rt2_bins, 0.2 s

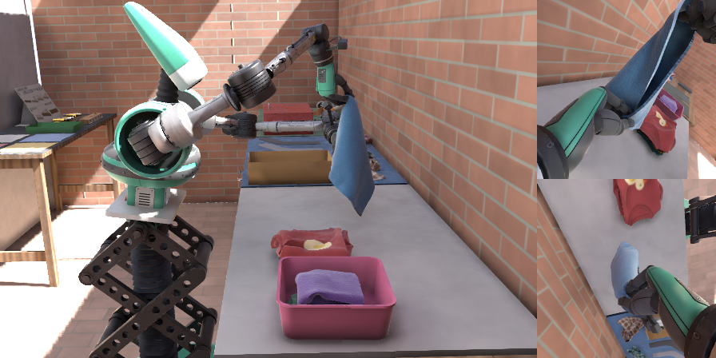R 594 63 406, 72 48 -49, -39 -30 -87, 0, tips 18 42 125, 22 54 127, 5 48 126, -13 47 122, -28 49 110. L 562 88 213, -46 -78 -42, -86 50 0, 0, tips 16 -41 125, 23 -53 126, 3 -47 126, -12 -47 121, -28 -49 109. Base. Camera 348 -1544 600, 0 96 -27, 100 0 -2

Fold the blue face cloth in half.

0 125 126 129 138 130 108 255 128 128 128 128 128 128 128 128 128 128 128 128 128 128 128 126 133 130 134 123 129 255 128 128 128 128 128 128 128 128 128 128 128 128 128 128 128 128 128 128
